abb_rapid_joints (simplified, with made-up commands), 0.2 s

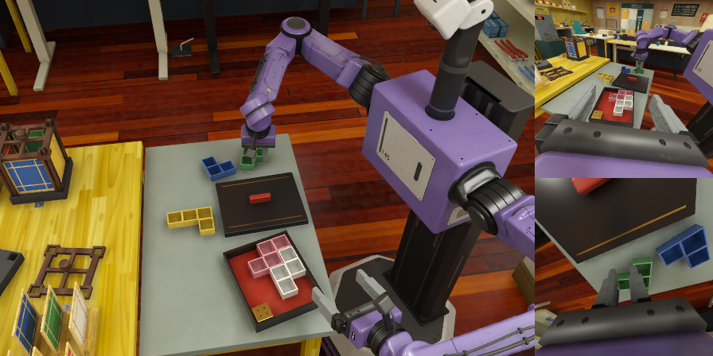R joints 120 74 59 127 54 116 -52, 383 -314 76, -9 -18 -98, 90 -44 0, 22. L joints 161 66 6 100 39 -85 93, 471 262 254, 6 -98 -19, -99 -4 -12, 94. Torso joints 681. Base. Camera 818 673 1090, -30 -63 -72, -90 43 0
T_ROB_R: MoveAbsJ [120.0,74.0,59.0,127.4,53.8,116.2,-51.5], v10, fine, tool0;
T_ROB_R: g_MoveTo 22.3;
T_ROB_L: MoveAbsJ [161.3,66.1,6.2,100.5,38.9,-84.6,93.2], v10, fine, tool0;
T_ROB_L: g_MoveTo 94.0;
Set_torso [680.8];
Set_base [0.0,0.0,0.0];

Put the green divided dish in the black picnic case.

T_ROB_R: MoveAbsJ [124.5,80.7,52.8,126.5,43.7,125.3,-60.0], v300, fine, tool0;
Set_base [-0.1,0.0,0.0];
